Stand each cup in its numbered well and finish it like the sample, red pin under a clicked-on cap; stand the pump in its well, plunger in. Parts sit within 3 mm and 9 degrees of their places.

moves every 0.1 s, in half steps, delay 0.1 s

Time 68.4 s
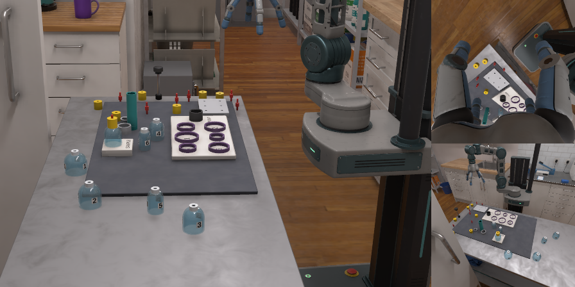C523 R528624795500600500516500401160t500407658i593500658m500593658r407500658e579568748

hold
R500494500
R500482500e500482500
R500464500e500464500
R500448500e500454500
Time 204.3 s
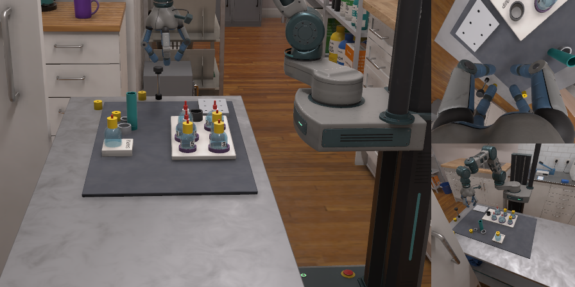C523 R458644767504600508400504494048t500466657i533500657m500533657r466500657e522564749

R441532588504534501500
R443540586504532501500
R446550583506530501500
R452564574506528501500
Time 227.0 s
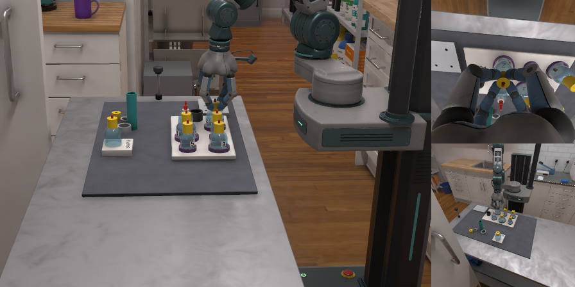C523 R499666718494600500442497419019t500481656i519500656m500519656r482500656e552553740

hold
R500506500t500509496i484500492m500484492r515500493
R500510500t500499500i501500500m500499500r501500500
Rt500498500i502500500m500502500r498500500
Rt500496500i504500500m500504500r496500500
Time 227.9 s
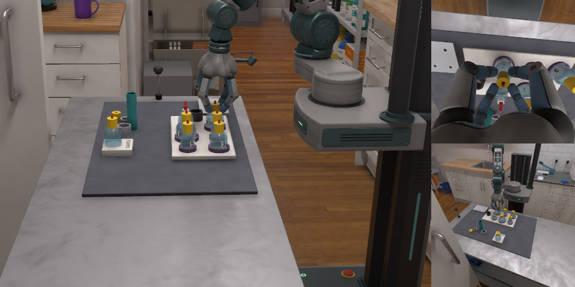C523 R499667718494600500442497419040t500471657i529500657m500530657r471500657e551553739

R500490500
R500470500i501500500
R498448500
R495434503500502500500
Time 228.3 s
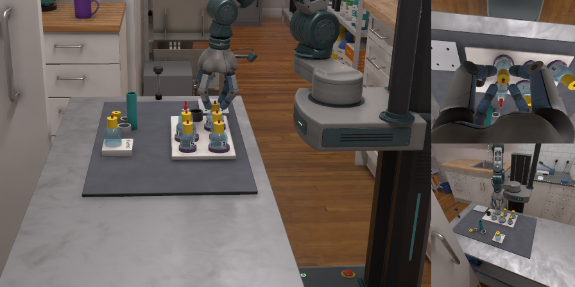C523 R499661718494600500442497419042t500470657i530500657m500531658r470500658e555552741

R475434507500506498500
R444444516500512498500t500499500
R416458526502516498500t500497500i502500500m500502500r498500500
R400472531502520498500
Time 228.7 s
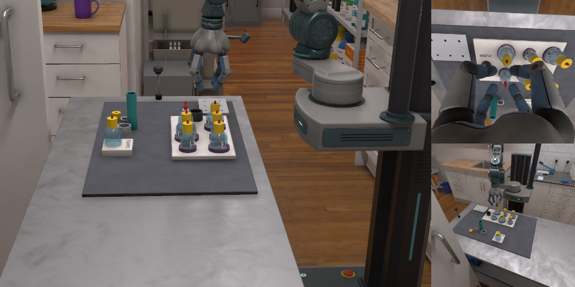C523 R488649721495600501436497423043t500469657i531500657m500531658r470500658e553552742

R395482533500524498500r498500500
R393490533500526500500
R391492536500526500500
R393494533500528500500
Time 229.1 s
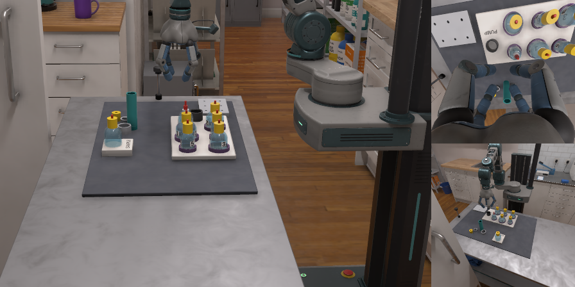C523 R466646728497600501423498436046t500467657i532500657m500533658r468500658e535556739

R393498533500528500500
R393506533500528500500
R395518533500528500500e406556500
R396532532500528500500
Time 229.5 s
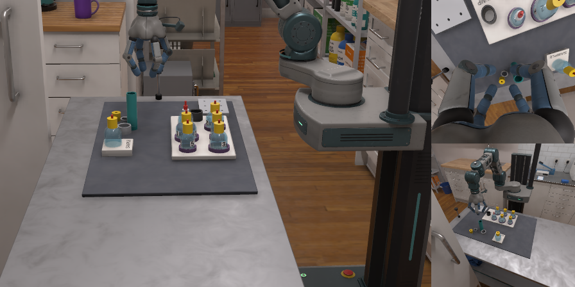C523 R444647735499600501412500453046t500467657i532500657m500533658r468500658e515566739

R406550530500528500500
R417570524500526502500
R436586518500524502500
R456596514498520502500
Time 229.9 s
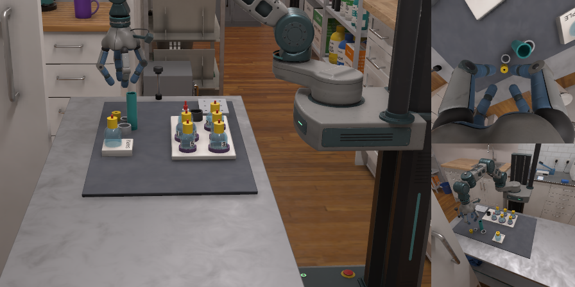C523 R427660741501600500404501471046t500467657i532500657m500533658r468500658e497580738

R473592508498516502500
R488574503500510502500
R496548499500506502500
R500522500
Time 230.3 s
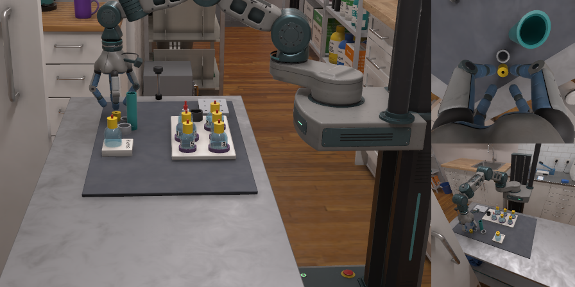C523 R423675742500600500402500479046t500467657i532500657m500533658r468500658e492588738

hold
hold
hold
R502514498
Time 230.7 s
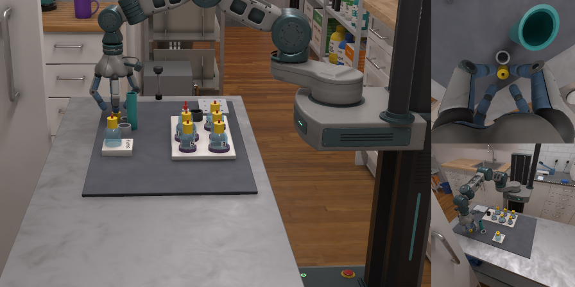C523 R423676742500600500402500480046t500467657i532500657m500533658r468500658e492588739

R502526498t500505501i495500501m500493500r506500500
R502530500t500511501i488500501m500487500r512500500
R502524500t500512500i488500500m500487500r512500500
R502514500t500513500i487500500m500488500r513500500
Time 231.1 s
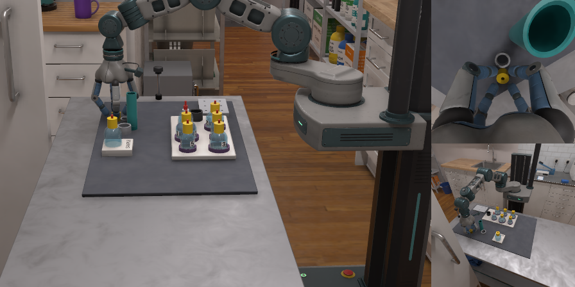C523 R424682742500600500402500480027t500476658i524500658m500523658r477500658e491590738

R500506500t500506497i491500496m500491496r509500496
Rt500512493i480500489m500480489r519500489
Rt500519488i470500481m500470481r529500481
Rm500471481
